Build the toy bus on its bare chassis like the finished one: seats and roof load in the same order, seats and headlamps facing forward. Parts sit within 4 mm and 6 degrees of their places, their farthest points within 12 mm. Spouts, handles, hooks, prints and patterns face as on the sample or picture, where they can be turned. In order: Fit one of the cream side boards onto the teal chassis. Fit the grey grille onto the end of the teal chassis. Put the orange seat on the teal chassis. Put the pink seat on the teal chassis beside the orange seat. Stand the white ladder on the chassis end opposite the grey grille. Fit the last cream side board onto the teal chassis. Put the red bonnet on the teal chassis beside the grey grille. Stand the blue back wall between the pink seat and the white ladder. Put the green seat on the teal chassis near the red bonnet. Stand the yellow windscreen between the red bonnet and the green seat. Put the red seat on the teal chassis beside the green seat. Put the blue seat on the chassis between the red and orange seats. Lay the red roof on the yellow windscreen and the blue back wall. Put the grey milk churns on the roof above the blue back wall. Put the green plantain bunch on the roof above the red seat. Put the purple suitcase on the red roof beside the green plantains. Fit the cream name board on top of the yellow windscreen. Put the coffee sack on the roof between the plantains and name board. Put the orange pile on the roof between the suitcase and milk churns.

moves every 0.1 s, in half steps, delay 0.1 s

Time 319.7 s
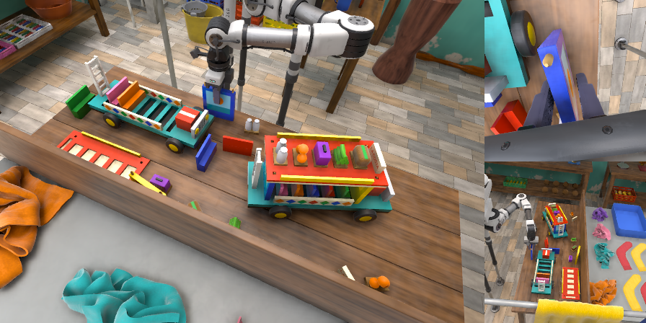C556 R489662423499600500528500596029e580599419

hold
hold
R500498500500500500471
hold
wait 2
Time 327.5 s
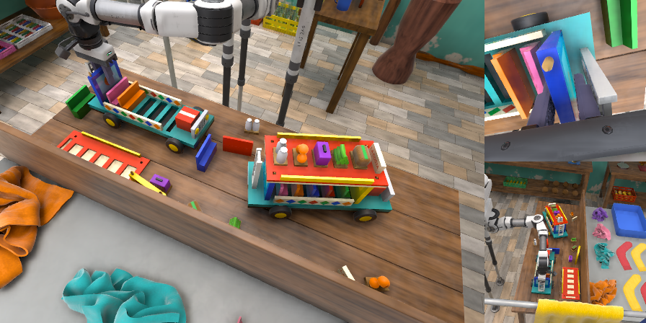C556 R398651427499600501408499539024e488587408

hold
hold
hold
R500482500
R498460500
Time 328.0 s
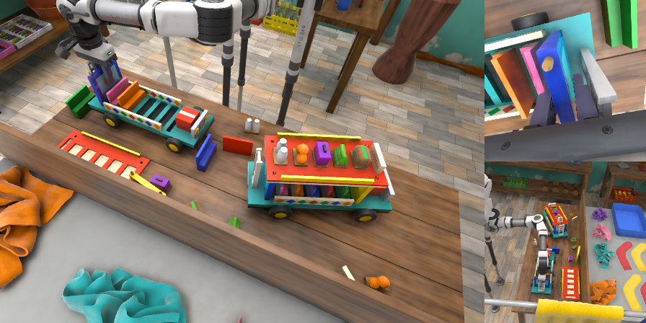C556 R398651427499600501408499539021e488587408

R496434498
R494416498500500500503
R488412500
R480420499500498500500
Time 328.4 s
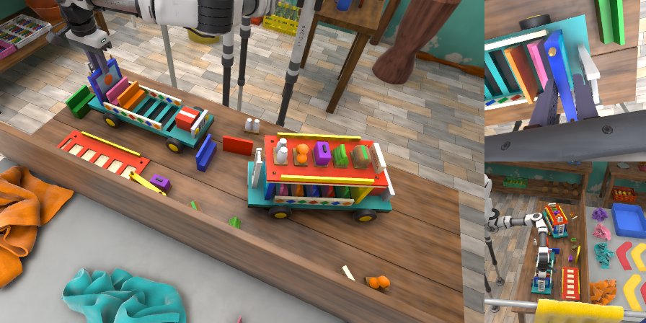C556 R398638427499600501408499539021e487581410

R464446501
R448474498500498500500
R428504497500496500500
R416528497500496500500
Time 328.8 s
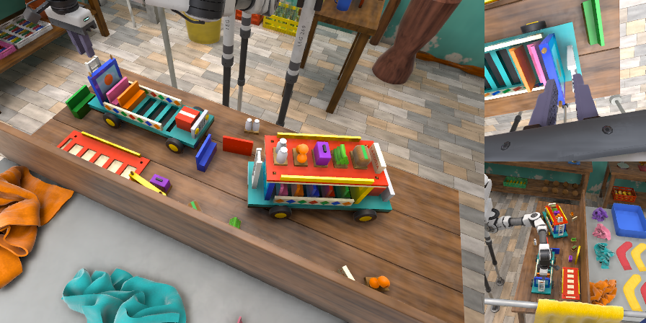C556 R391626427499600501408499538021e481577415

R420556499500496500500
R434578499
R448592498498498502500
R458596498498498502500
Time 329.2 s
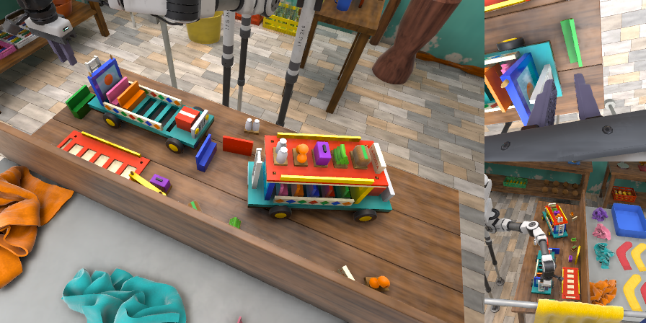C556 R375636426500600502407499536024e465585423

R468586499
R476570499500498500500
R484548499
R490530500
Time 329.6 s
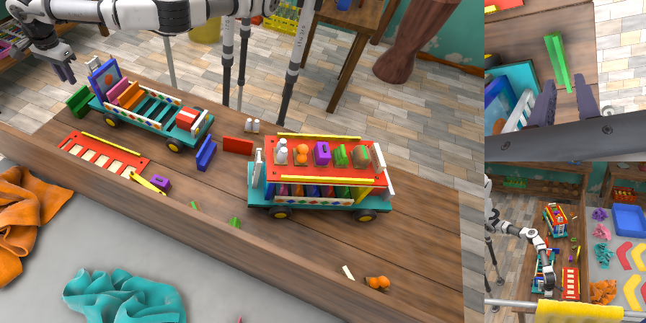C556 R367654426500600501406499535024e458594427

R494514500
hold
R500500500
hold
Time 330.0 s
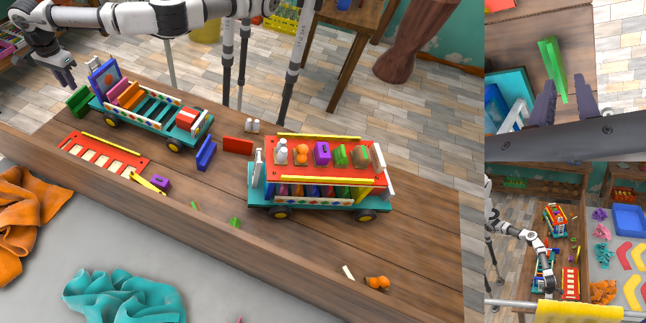C556 R366658426500600501406499534024e457597428

hold
hold
R506512500
R512528498
R512542496
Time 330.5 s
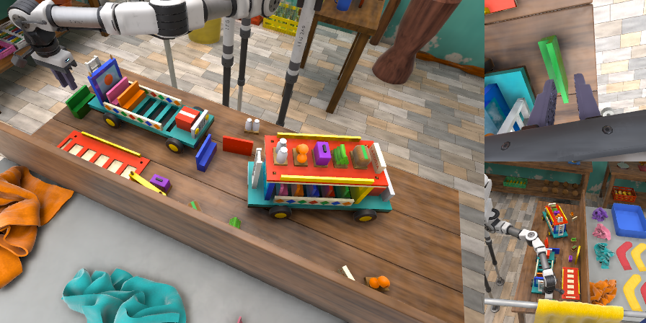C556 R366658426499600501406499534024e457597427

R508548498
R504546500
R502540500
R500528500
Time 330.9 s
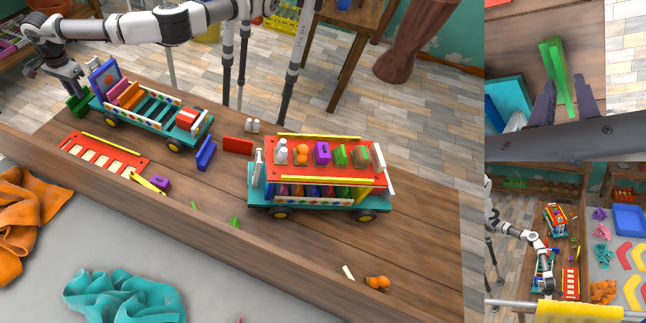C556 R368668426500600501406499534024e459601425

R500518500
hold
R500502500
R500500500500500500476
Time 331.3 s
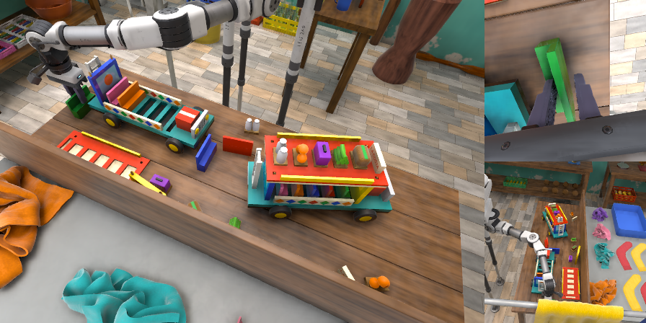C556 R368672426499600501406499534024e459603425

hold
hold
hold
hold
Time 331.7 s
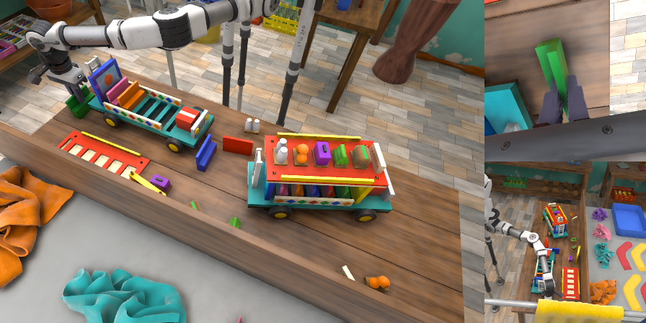C556 R368672426499600501406499534008e459603425

hold
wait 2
R500482500
R502460498
R504432498
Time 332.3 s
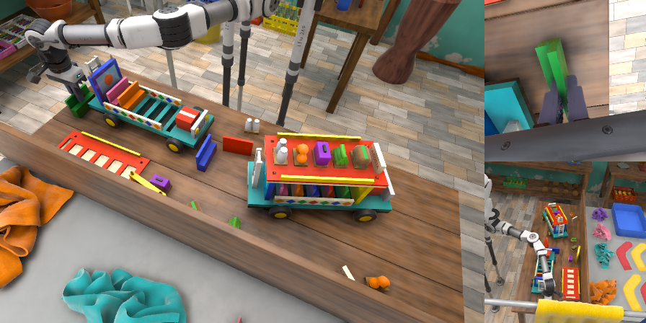C556 R368670426499600501406499534008e459603425

R508412498
R514396497
R518390495
R520386495
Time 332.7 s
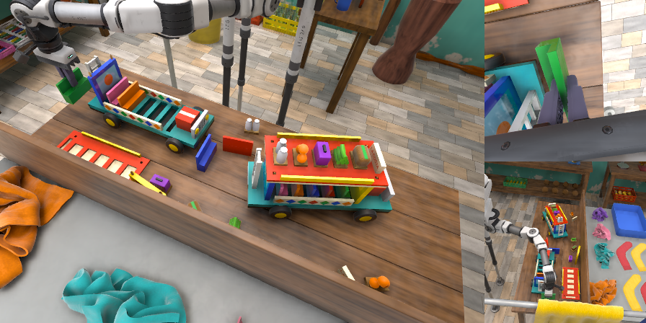C556 R371651425499600501406499534008e461594424

R520388493500500500500
R520392495
R522398495
R530418491
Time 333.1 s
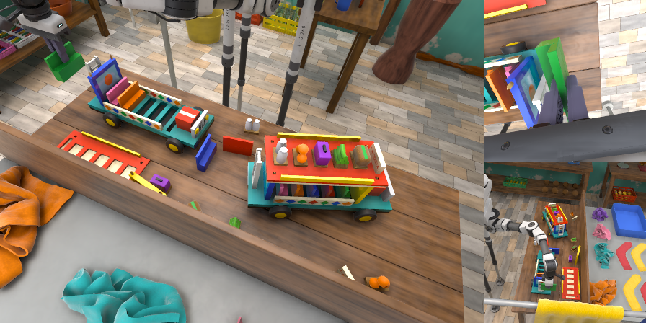C556 R375628424499600501406499535008e465582424

R543442488500502500500
R567468483
R589486479
R603502476502502500500
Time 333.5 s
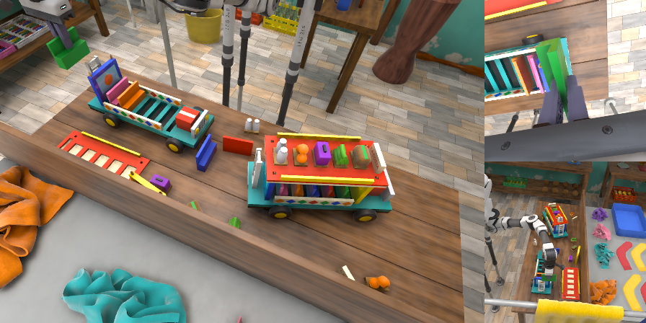C556 R386617421499600500407499536008e474575420

R607514476e606502446
R605532476502502498500
R601548476
R597558478500502498500
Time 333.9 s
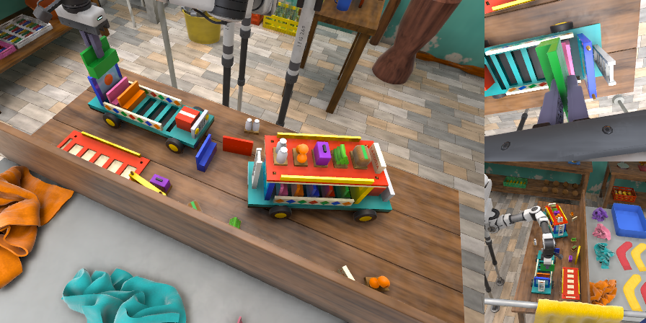C556 R408621416499600501407499537008e496574409

R595560480500502500500
R595560480502502500500
R595560478502502500500
R591562480
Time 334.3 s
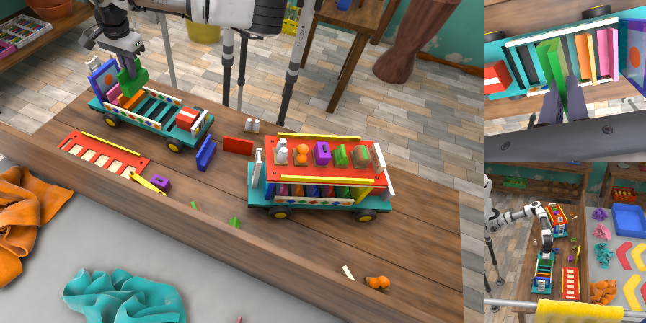C556 R428634412499600501407498538008e517578403

R583562481500502498500
R563560486
R540556492
R520544495
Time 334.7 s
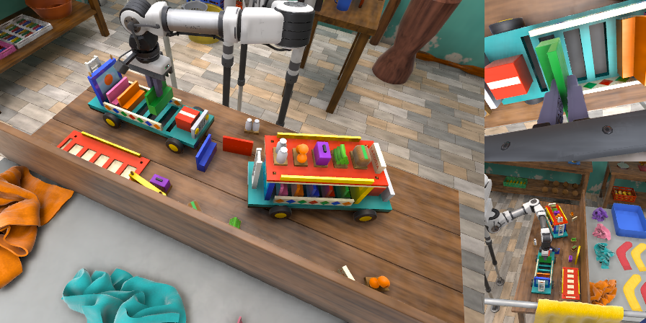C556 R444647408499600501408499539008e534584402

R510530498
hold
R502504500
hold
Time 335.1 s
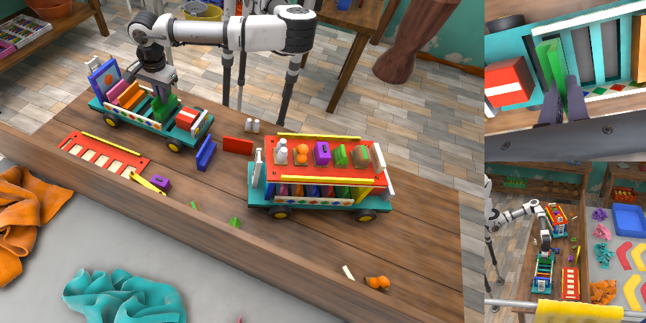C556 R446652408499600501408499539008e537587402

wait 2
R498504500
R498510498
R500512498
R500512498
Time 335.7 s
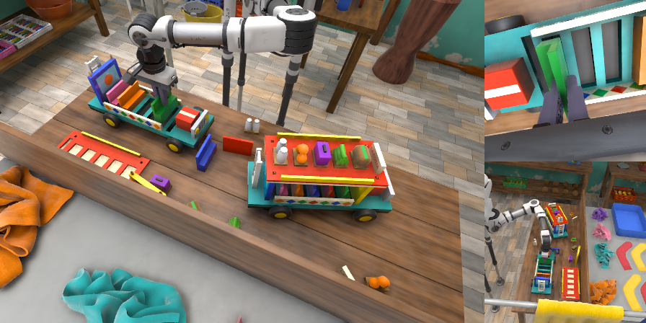C556 R446654407499600501408499539008e536587402

R498510498498502500500
R498510498
R500510500
R500510500
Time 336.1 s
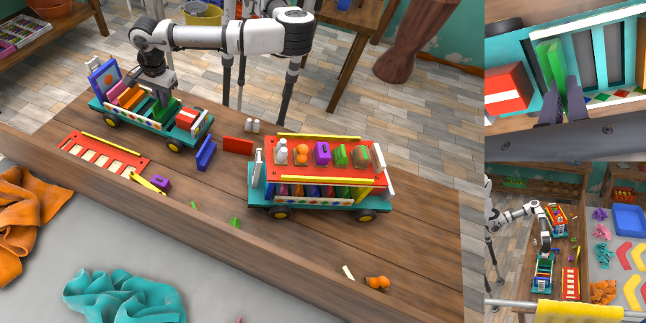C556 R445656407500600500408499540008e536588401

R500508500e498510498
R500508500e498510498
R500508500e500510498
R500512500e500508498
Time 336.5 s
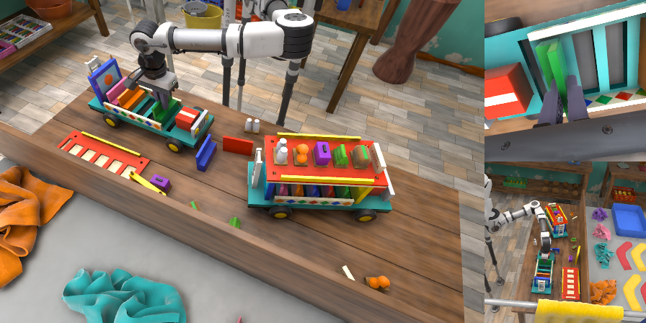C556 R445658407500600500408500540008e536590401

R500512500
R498514500
R498514500
R500514500
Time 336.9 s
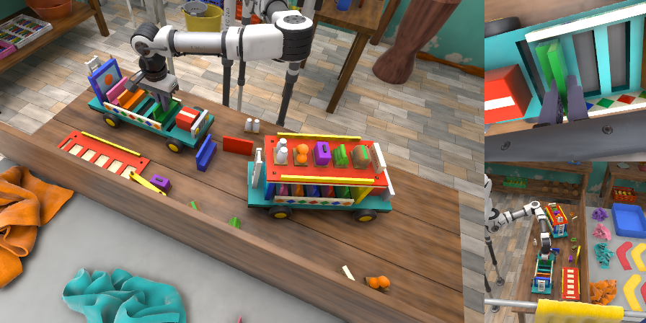C556 R445660407500600500408500539008e536591401

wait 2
R500504500500500500510
R500502500500500500507
R500500500
hold
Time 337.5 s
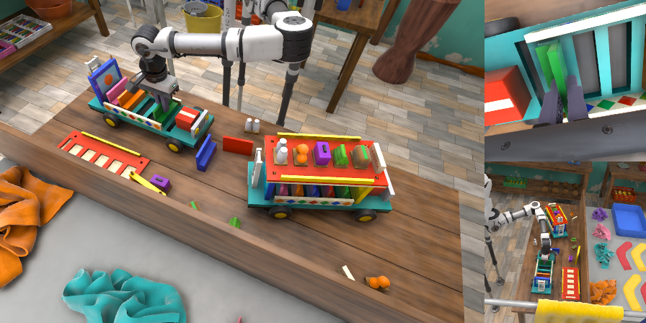C556 R445660407499600500408499539008e536592401

hold
hold
hold
hold
R500482498
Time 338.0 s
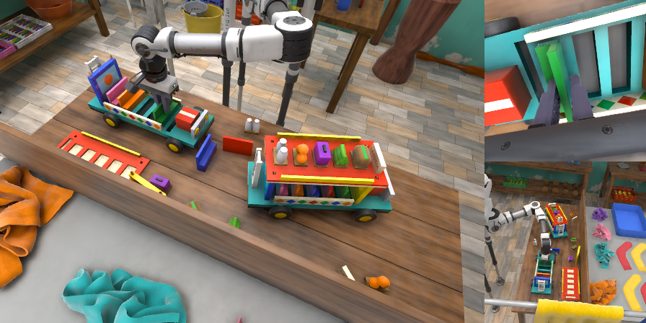C556 R445660407499600500408499539015e536592401

R500462496
R501442486
R503436470498502502500
R506446446496504502500
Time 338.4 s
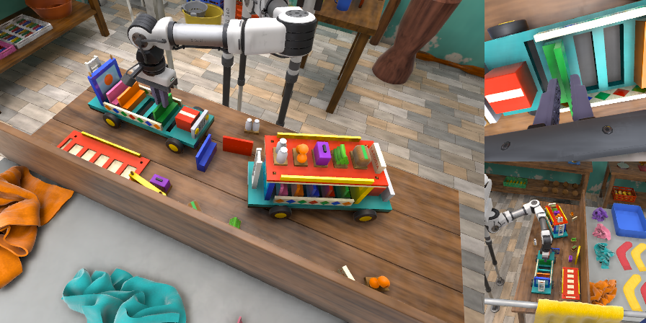C556 R445652405499600500408499540015e536588401

R509464424494506502540
R510478402494508504540
R512488390492508504540
R513492384490508504540
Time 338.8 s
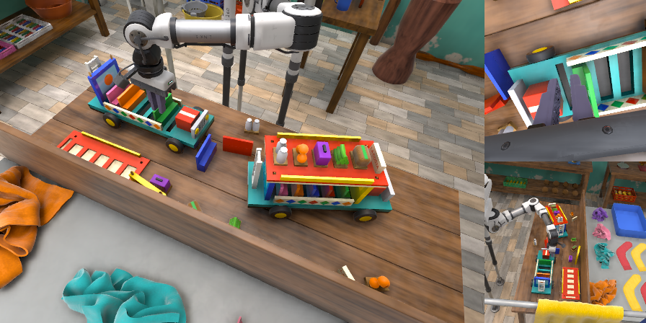C556 R447644388497600496410499544015e539585403

R513492384490508504540
R513492384490508506540
R512492386490508506540
R510492388492508506540
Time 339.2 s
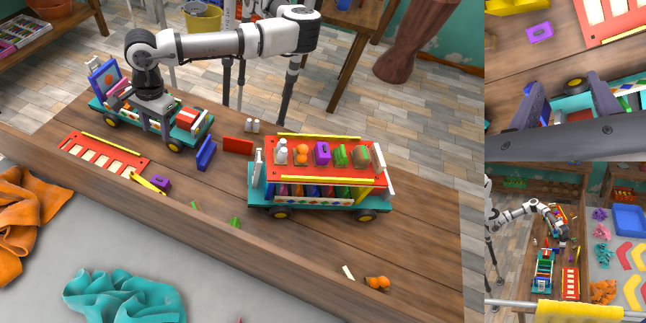C556 R450642364493599490413499549055e539587402

R510492394492508506540
R508494408492508504540
R507498426492506502530
R504502450494504502500
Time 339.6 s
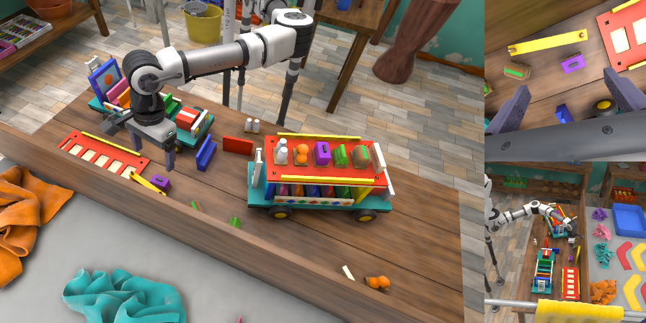C556 R452641343489598485416499554095e535589401

R503504468
R501504484
hold
hold
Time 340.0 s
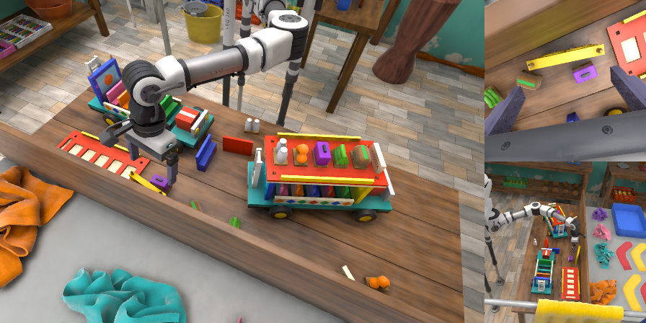C556 R453642337488598483417499555110e532591400

hold
hold
hold
R492502492500502502500
R483506481
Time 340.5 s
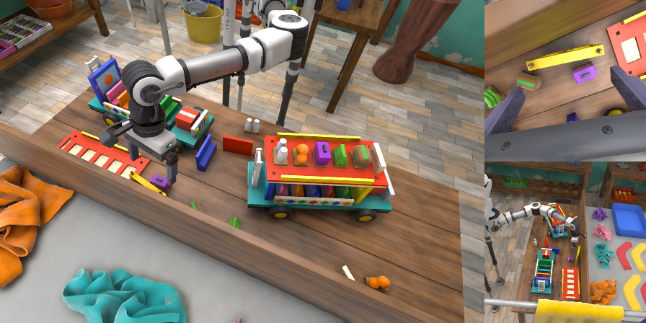C556 R453642337488598483417499555110e532591400

R479512477
R481518479
R487522483
R492524490
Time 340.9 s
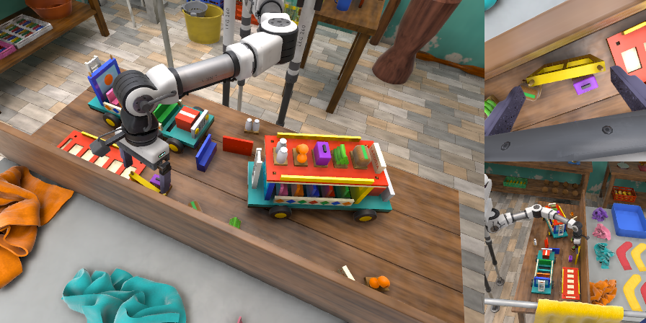C556 R449644332487598484417499556110e527593400

R496520494
R498514498
hold
hold
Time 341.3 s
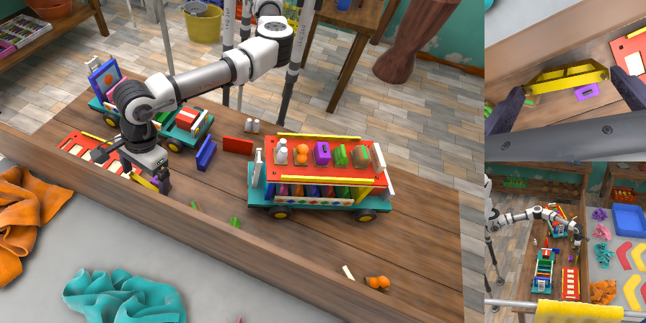C556 R448648331487598483417499556110e525595399

R500500500
R500500500498500500460
R500500500498500500460
R500500500500500500460
R500500500502500500460
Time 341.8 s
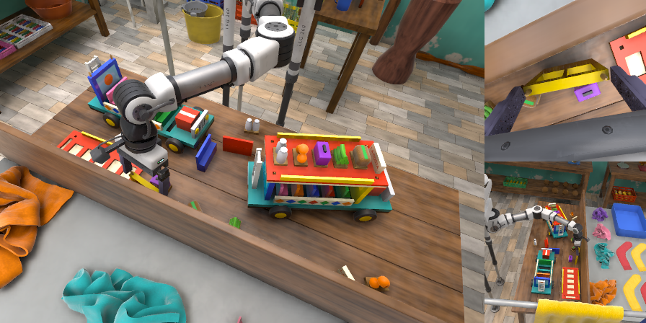C556 R448648331487598482417499556105e525595399

R500500500500500500490
R500502500500500500490
R500500500500500502490
hold
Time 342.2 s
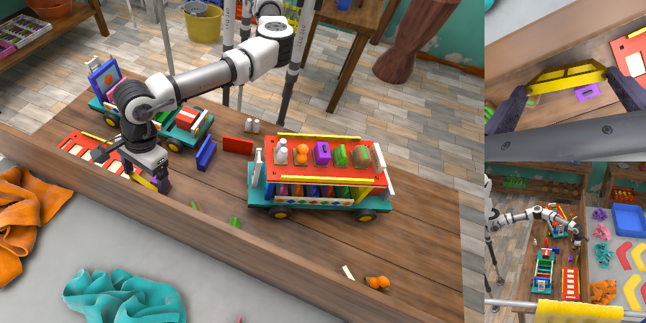C556 R448648331487598483417499556102e525595399

hold
hold
hold
R500484500
R500464504500502500500
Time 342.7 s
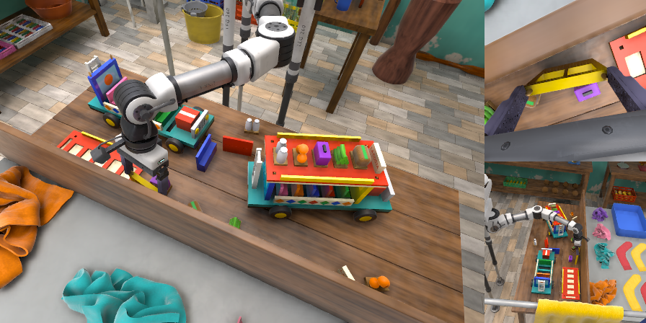C556 R448648331487598483417499556102e525595399

R502440512500506500500
R503426524500514500500
R504428540500522500500
R506440552500530500500
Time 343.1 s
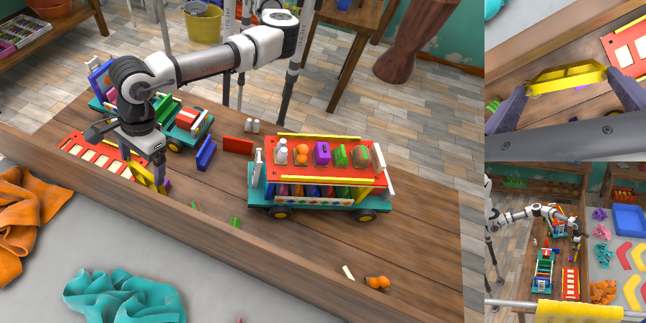C556 R448635335485598483421499562102e527590400

R506456562500536500500
R505468566500538500500e542494506
R505474568502538500500
R505474566502538500500
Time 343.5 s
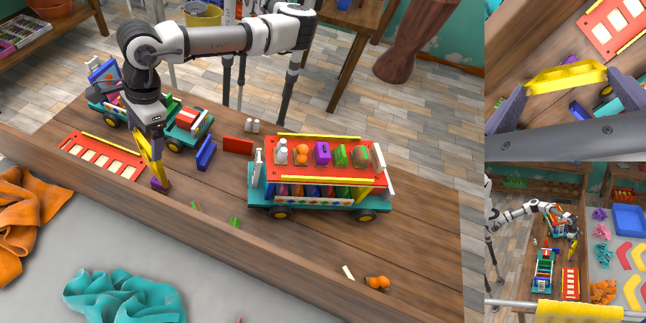C556 R449627348482597487439500580102e535585402

R505474566500538500500
R505474568500538500500
R507474568500538500500
R507474568502538500500
